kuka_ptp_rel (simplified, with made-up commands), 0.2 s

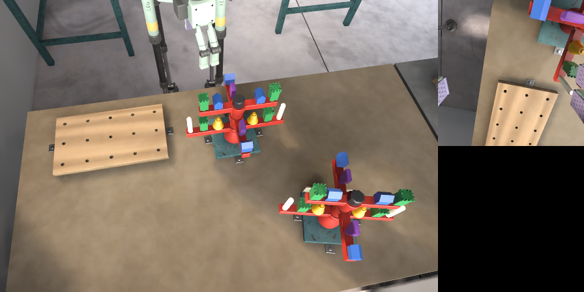R joints 62 118 -55 106 129 -111 135, 583 14 241, 0 0 -100, 97 26 0, 120. Torso joints 584. Camera 1126 -23 776, -45 8 -89, 13 99 2

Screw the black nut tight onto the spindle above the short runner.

END
